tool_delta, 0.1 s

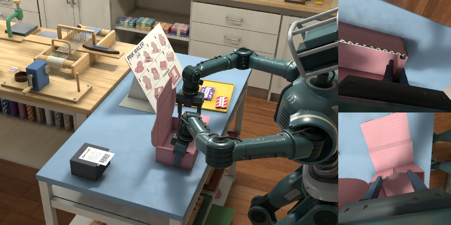R 113 1114 1634, 0 100 -1, 96 0 -29, 68. L 60 1168 1410, -22 97 7, -28 0 -96, 9. Base. Camera 1199, 1 56 83, 100 -3 0

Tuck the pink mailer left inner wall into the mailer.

R500500508499500500501 L504498516501502501497
